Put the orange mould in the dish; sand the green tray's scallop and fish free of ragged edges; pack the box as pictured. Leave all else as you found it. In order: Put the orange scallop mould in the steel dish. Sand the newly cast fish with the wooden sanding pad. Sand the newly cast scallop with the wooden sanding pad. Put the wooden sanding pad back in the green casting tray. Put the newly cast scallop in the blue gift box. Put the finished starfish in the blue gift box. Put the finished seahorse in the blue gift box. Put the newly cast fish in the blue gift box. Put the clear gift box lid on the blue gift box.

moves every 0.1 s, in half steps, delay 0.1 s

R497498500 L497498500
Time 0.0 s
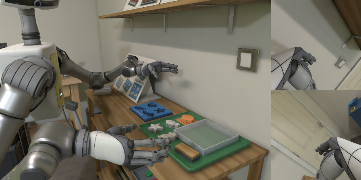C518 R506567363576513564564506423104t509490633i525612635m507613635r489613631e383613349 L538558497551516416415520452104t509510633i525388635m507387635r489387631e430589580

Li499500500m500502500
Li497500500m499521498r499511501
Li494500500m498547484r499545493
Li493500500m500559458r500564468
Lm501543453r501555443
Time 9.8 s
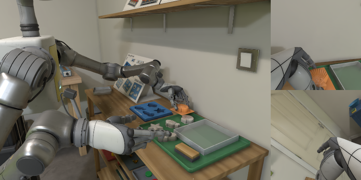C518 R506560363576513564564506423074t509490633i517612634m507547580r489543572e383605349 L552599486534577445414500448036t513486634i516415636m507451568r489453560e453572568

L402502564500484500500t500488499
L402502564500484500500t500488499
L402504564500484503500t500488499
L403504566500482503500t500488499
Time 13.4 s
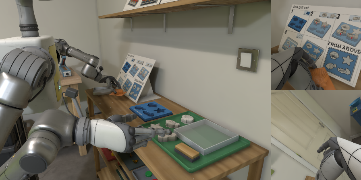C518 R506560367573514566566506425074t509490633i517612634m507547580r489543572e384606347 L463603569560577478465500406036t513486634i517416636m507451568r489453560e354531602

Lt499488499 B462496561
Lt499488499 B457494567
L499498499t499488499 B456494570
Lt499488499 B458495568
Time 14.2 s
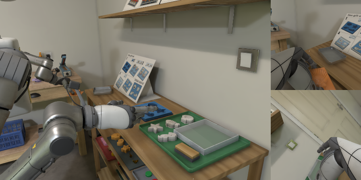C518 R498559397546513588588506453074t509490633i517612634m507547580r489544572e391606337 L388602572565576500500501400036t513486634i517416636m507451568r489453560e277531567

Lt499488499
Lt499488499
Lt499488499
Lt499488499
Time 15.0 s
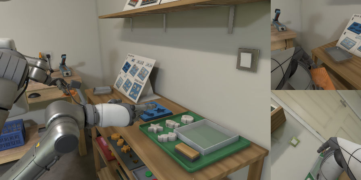C518 R498559399544513589589506455074t509490633i517612634m507547580r489543572e392606337 L384602571564577501502500400036t513486634i517416636m507451568r489453560e275531565

Lt499488499
Lt499488499
Lt500488499
Lt500488499
L514498509t500488499
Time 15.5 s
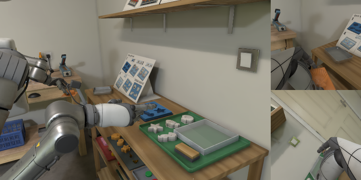C518 R498559399544513589589506455074t509490633i517612634m507547580r489543572e392606337 L384602571564577501502500400036t513486634i517416636m507451568r489453560e276531565

L533500524t500488499
L554500542t500488499
L569502553t500488499
L576502558t500488499
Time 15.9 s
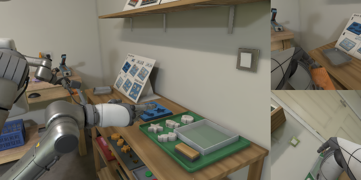C518 R498559399544513589589506454074t509490633i517612634m507547580r489544572e392606337 L395603580564577501502500400036t513486634i517416636m507451568r489453560e281540569

L578500559t500488499
L578498559t500488499
L576500558501502499500t500488499
L576500558t500488499
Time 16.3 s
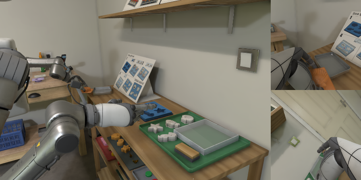C518 R498559399544513589589506454074t509490633i517612634m507547580r489543572e392606337 L412603592564577500501500400036t513486634i517416636m507451568r489453560e294551573

L578500559t500488499
L576498558t500488499
L572500556t500488499
L560500548t500488499
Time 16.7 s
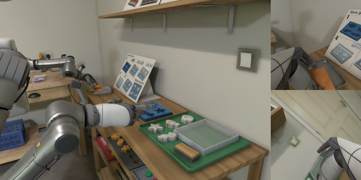C518 R498559399545513589589506454074t509490633i517612634m507547580r489543572e391606337 L429604605564577500500500400036t513486634i517416636m507451568r489453560e309557577

L545498535t500488499
L525498518t500488499
L507498507t500488499
Lt500488499
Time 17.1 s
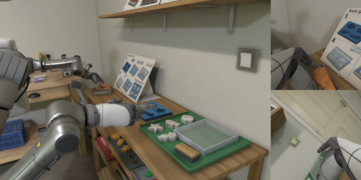C518 R498559399544513589589506454074t509490633i517612634m507547580r489543572e391606337 L435604610564577500500500400036t513486634i517416636m507451568r489453560e316559578

Lt500488499
Lt500488499
Lt500488499
Lt500488499
Lt500488499
Lt501488499
Lt501488499
Lt501488499
Lt501488499
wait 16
L494510503
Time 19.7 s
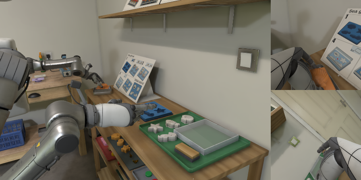C518 R498559399544513589589506455074t509490633i517612634m507547580r489544572e391606337 L435604610565576501501501400036t513486634i517416636m507451568r489453560e316559578

L490520507
L491526505
L494526503
L497528500
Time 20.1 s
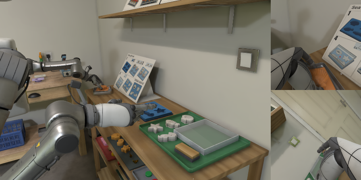C518 R498559399544513589589506455074t509490633i517612634m507547580r489544572e391606337 L434609611565576501500500400036t513486634i517416636m507451568r489453560e315561577

L499524499t501491499i500508499
L500514497t500497500i500503500
Lt500501500i500499500
hold
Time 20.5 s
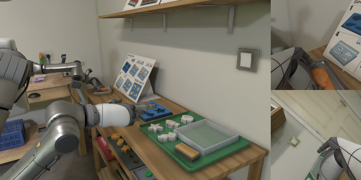C518 R498559399544513589589506454074t509490633i517612634m507547580r489544572e391606337 L434613611565576501501501400039t512488634i517413636m507451568r489453560e315563576

Lt500501500i500499500
L499498499t500501500
Lt499503500i500497500
Lt499503500i500497500
Li500496500m500501502r500501502
Lt500501500m500501506r500502505
Lt500499500m500500506r500501506
Lm500500507r500501506
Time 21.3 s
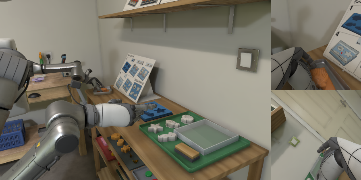C518 R498559399544513589589506455074t509490633i517612634m507547580r489543572e391606337 L434613611565576501501501400043t512490634i517409636m507453572r489454563e315563576

Li499500500m500500506r500501505
Lm500501505r500502504
Lr500501503
Lm500500502r500501502
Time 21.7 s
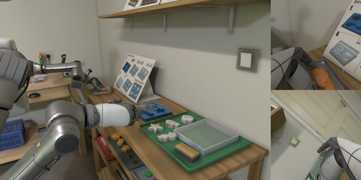C518 R498559399544513589589506454074t509490633i517612634m507547580r489543572e391606337 L434613611565576501501501400042t512489634i516409636m507453579r489456571e315563576

hold
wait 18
L500474497
L502450490500502500500t500501500i500501500
L513448470499510499500t500498500i500503500
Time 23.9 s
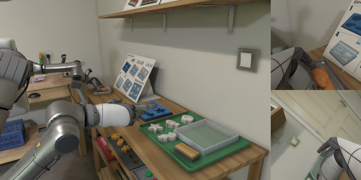C518 R498559399544513589589506454074t509490633i517612634m507547580r489543572e391606337 L434609611565576501500501400042t512489634i516409636m507453580r489457571e315560577

L524464449499520499500
L536482427497530497500
L544492412499536496500t500498500
L546498402497540494500
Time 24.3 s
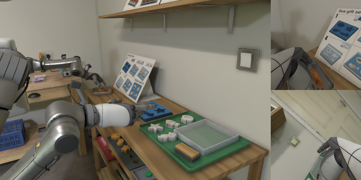C518 R498559399544513589589506454074t509490633i517612634m507547580r489543572e391606337 L440603599565575489484500401039t512488634i516412636m507453580r489457571e316559578

L548498400497540494500t500498500
L548498400497540494500t500499500i501504500m500500499
L547498403499538496500t500502500i500501500m500501500
L546498405499538496500m500501500
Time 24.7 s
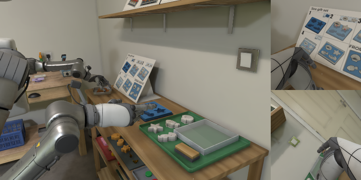C518 R498559399544513589589506454074t509490633i517612634m507547580r489543572e391606337 L450603577562573470457500410037t513486634i516414636m507453580r489457571e323560578

L543498413497536497500t500499500i500498500m500500501
L535498431497528497500
L522498453497520497500
L510500475
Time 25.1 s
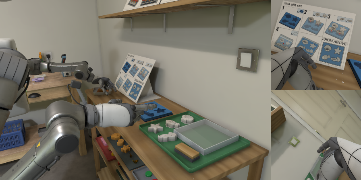C518 R498560399544513589589506454074t509490633i517612634m507547580r489543572e391606337 L459603560555571456438500422037t513486634i516413636m507453581r489457571e330560579

hold
hold
hold
hold
L499498499
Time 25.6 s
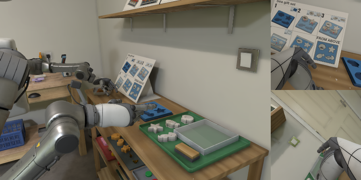C518 R498559399544513589589506454074t509490633i517612634m507547580r489543572e391606337 L459603558554571454436500423037t513486634i516413636m507453581r489457571e331560579

B500497500
B501489498
B501479496
B501468494
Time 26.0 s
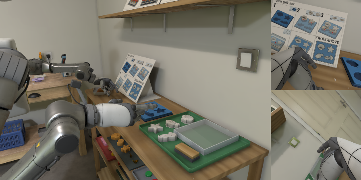C518 R500559396545513588589506454074t509490633i517612634m507547580r489543572e394606333 L462603555554570454435500424037t513486634i516413636m507453581r489457571e334560576

B502458493
B502450492
B502443490
B503437489
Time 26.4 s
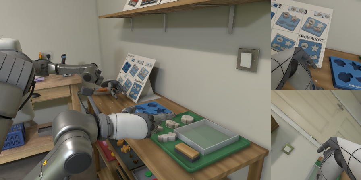C518 R514559376547513587587506452074t509490633i517612634m507547580r489543572e405606317 L480603537553571453433500425037t513486634i516413636m507453581r489457571e352560561

B503433488
B503431488
B503431488
B503433489
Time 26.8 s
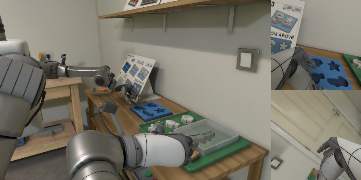C518 R531560348550513586586506449074t509490633i517612634m507547580r489543572e420606294 L503603510551571451431500428037t513486634i516413636m507453581r489457571e375560539

B502436489
B502441489
B502447490
B502455492
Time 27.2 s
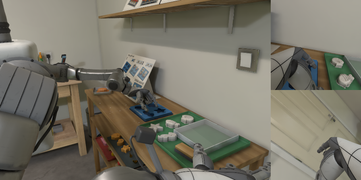C518 R546560323553513584584506446074t509490633i517612634m507547580r489544572e433606272 L522603486549571450429500430037t513486634i516413636m507453581r489457571e396560520

B502464494
B501475496
B501485498
hold
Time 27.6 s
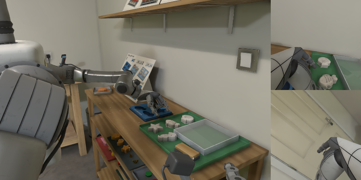C518 R552560312554513583583506445074t509490633i517612634m507547580r489543572e438606263 L531603475549571449428500431037t513486634i516413636m507453581r489457571e405560510

hold
hold
hold
hold
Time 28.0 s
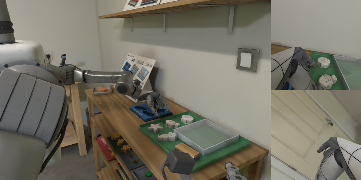C518 R552559313554513583583506445074t509490633i517612634m507547580r489543572e439606263 L530603476549571449428500431037t513486634i516413636m507453581r489457571e405560510

hold
hold
hold
hold
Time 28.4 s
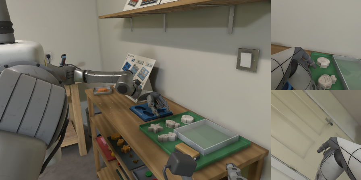C518 R552559313554513583583506445074t509490633i517612634m507547580r489543572e439606263 L531603475549571449428500431037t513486634i516413636m507453581r489457571e405560510

hold
hold
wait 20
R499510520496492498500t501505501i500491502 L518502484503500503500
R501520543489484497500t501508501i499488502 L536506468507502505500
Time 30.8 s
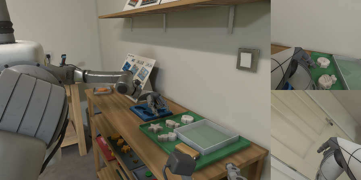C518 R552560314552514584585505447072t509491633i517611634m507547580r489544572e439606262 L532603475548571449428500431037t513486634i516413636m507453581r489457571e407561510

R505532563485476495500t502511500i500486501 L543512461510502508500
R506538575481470493500t502511500i500488500 L540518467508502506500i500502500
R503540584479468492500t502510500i500490500 L525522477504500504500t501497500i500505500
R503540587479466492500t502509500i500490500 L512526486503500503500t501493500i500508500
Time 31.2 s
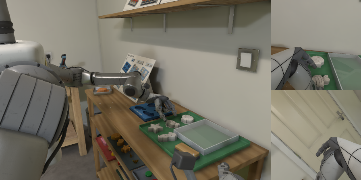C518 R553569330536523590593495464050t511504634i517594636m507547580r489544572e445605259 L540607468544576452427500432035t513485634i516414636m507453581r489457571e417564507

R501540588479466492500t502510500i500490500 L502528496t502490500i500510500
R502540589479466495500t502511500i500496500 L499526499t502491500i500506500
R504540588479468495500t502509500i500496500e582498496 L497516500t502491500i500506500
R504540588478468493500t500503500i499497500e586498503 Lt500501499i500504499m500500499
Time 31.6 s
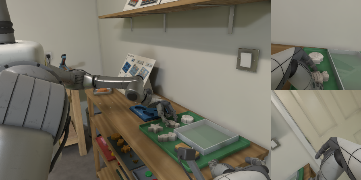C518 R553578349515536592599487489034t513516634i517586636m507547580r489544572e460604257 L541613467544577453427500432022t514476634i517422636m507453581r489457571e418567505

R504540588479466492500t500501500e593496508 Lt500498499i501508498m500500498r500500499
R504540588479466492500t500501500i500498500 Lt500493498i501512497m500500496r500500497
R502540589478466493500t500499500i501498500 Lt501490498
R504540591478468493500t500504500i501493499m500500499r500500498 Lt501489498m500500497r500500497
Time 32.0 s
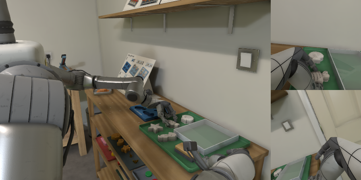C518 R553588368495549587597482516031t513518634i516583636m507547580r489544572e480603259 L541613467544577453427500432022t514477634i517425635m507453577r489457569e418567505

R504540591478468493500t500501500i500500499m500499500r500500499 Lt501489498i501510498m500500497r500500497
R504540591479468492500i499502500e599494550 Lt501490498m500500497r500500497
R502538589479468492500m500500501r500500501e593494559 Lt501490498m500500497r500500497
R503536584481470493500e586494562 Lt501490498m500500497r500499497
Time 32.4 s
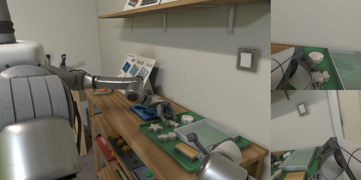C518 R554597387479562575589481541030t513519634i516583635m507547580r489544571e500601269 L540613467544577453427500432021t514477634i517425635m507453574r489457565e418567505

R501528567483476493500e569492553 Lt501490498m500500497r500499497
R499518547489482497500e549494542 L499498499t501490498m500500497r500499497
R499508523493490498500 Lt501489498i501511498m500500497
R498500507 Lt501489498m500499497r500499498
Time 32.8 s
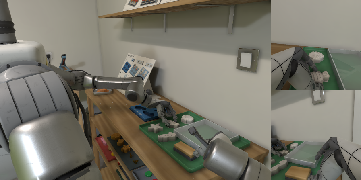C518 R554603398471570566582483554030t513519634i516583635m507547580r489544571e510600277 L541613467544577453427500432021t514477633i517425635m507453570r489455562e418567505

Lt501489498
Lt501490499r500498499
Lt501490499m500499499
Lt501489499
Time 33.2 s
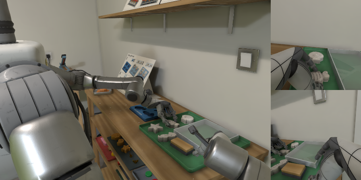C518 R554602398471570566582483554030t513519634i516583635m507547580r489544571e511600277 L541613467544577453427500432022t514477634i517425635m507451568r489453560e418567505

Lt501489498
Lt501489498
Lt501489498
Lt501489498
Lt501489498
Lt501489498
R489498512 Lt501489498
R477500534497502497500 Lt501489498
R465504556496502496500 Lt501489498
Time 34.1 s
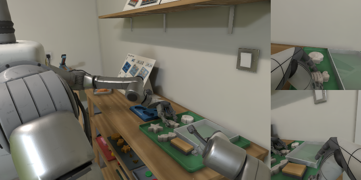C518 R552603401472570565582483554030t513519634i516583635m507547580r489544571e511601280 L541613467544577453427500432022t514477634i517425635m507451567r489453560e418567505

R457506569493500495500e508526566 Lt501489498
R457506571493500495500 Lt501489498
R460508566493502495500 Lt501489498
R468516551494502497500 Lt501489498
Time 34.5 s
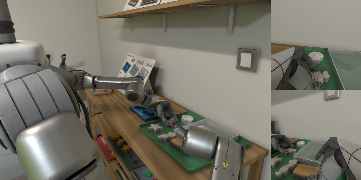C518 R543605415475574562582483554030t513519634i516583635m507547580r489544571e512606293 L541613467544577453427500432022t514477634i517425635m507451567r489453560e418567505

R480522529497500497500 Lt501489498
R489526512t500504500i500496500 Lt501489498
R494530503t501507500i500493500e484510503 Lt501489498
R499524499t501510500i500490500 Lt501489498
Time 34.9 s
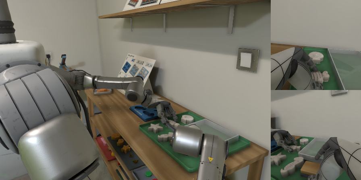C518 R541611420475575561582482555026t514522634i516580636m507547580r489544571e510609296 L541613467544577453427500432022t514477634i517425635m507451567r489453560e418567505

R499512499t500504500i500495500 Lt501489498
Rt500501499i501495499m500500499r500500499 Lt501489498
R499502499t500504499i501492498m500500496r500500497 Lt501489498
Rt500506499i501491498 Lt501489498
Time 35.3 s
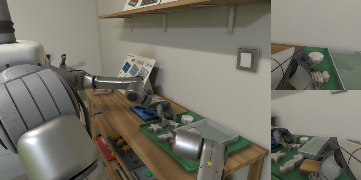C518 R541612420475575561582482554022t514525634i517579635m507547579r489544570e509609296 L540613467544577453427500432022t514477634i517425635m507451567r489453560e418567505

Rt501510499i501488498m500500496r500500497 Lt501489498
Rt501511498i501487498m500500497r500500497 Lt501489498
R499488499t501512498i501486498m500500497r500500497 L499486499t501481495i502519495m500501501r500500501
R499464499t501513497i502485497m500500497r500500497 L499462499t503470491i504529490m500501502
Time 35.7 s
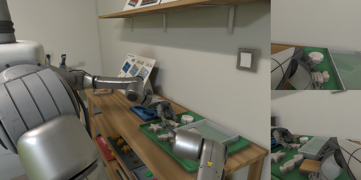C518 R541612420475575561582483555021t514526634i516578636m507547574r489544566e509609296 L540612467544577453427500432022t514476634i516425635m507451567r489453560e418567505

R500444497503502503500t501514497i502485497r500501498 L502442493499498499500t503467489i505532488m500500501
R502440493505504509500t501516496i502484496e516494512 L502436485494496500500t503466489i505534487
R502448490510506518500t501517496i501483496 L510436467487492501500t502470490i504532487r500500499
R504466486514508525500t502518495i502482495 L520436447480486502500t502472490i500533486m500500499
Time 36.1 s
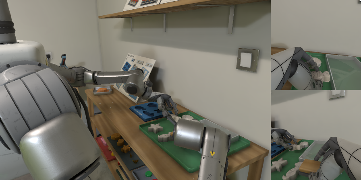C518 R541600419472571565585486552021t514525634i516577636m507547572r489545564e512608298 L542600464545574451429496429014t515470633i527429636m507451568r489453561e421563507

R505480485518510529500t502519495i502481495 L528438429474480502500t502472490
R505486482520510531500t502521495i503480495 L529440422470476503500t503472490i497533485
R504488483520510531500t502522494i503479494m500501499r500501499 L530440419470476503500t503472490
R505490485520512531500t502523494i503478494e463520501 L528442421470478503500t504472490
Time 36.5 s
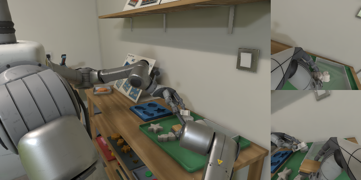C518 R542596416463554575590499544020t514525634i517576635m507547572r489545564e507610296 L548587449553564444442480421015t515470633i518428636m507451568r489453560e433565501

R504490486520512531500t502524493e462522505 L528440421470476503500t504472490i504533486
R504488486518512529500t503525493i503476493m500500499r500500499e464520505 L528440421470476503500t504472490
R502488485518510529500t503526492i503475493e464518505 L530440419470476503500t504472490
R502488485520510531500t503527492i503474492m500500499r500500499 L530440419469476501500t504472490
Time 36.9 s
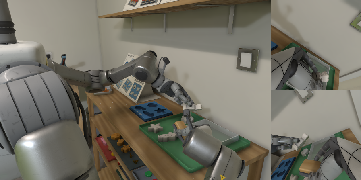C518 R543593413460535585592514537020t514526634i517576635m507548571r489545563e499615296 L555574432561553441457460419015t515470633i516427635m507452568r489453560e449567492

R502488485520512531500t503528491i503473491m500500499 L530440419469476501500t504472490
R502488487518512529500t503529491i503472491m500500499r500501499 L528440421472478501500t503472490
R501490489518510529500t504530490i504471490m500500499 L527442422472478501500t503472490e572494430
R501490489520510531500t503531490i504470490m500500499 L525444423472478501500t503472490e566494427
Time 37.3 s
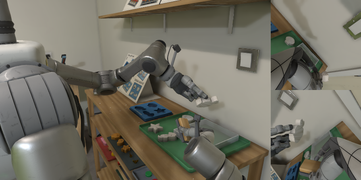C518 R544590411462513591590530533020t515526634i516576635m507548570r489546562e491618297 L562561415571540442471442424015t515470633i516427635m507452568r489453560e465565478

R499488487520512531500t504532489i505469489r500500499 L522450435474480502500t503472490
R499486487518512529500t504533488i505468488m500501499 L515462451482486500500t503472490
R498488489518510529500t504533488i505468489m500501499r500500499 L507478472489490499500t503472490e522480483
R499488490520510531500t504533488 L501488489t503472490e510484496
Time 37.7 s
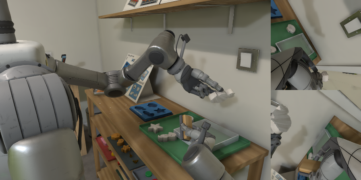C518 R545587408469492595584545531020t515526634i517576635m507549569r489546561e483621299 L567553404577533445480432430015t515470633i516427635m507452568r489453560e474562468

R499488490520512531500t504533488m500500499 Lt502472490
R499488490518512529500t504533489 Lt502472490i506534486
R499488490518510529500t504533488e479504500 Lt502472490
R498488489518510529500t504533488e483502493 Lt502472490
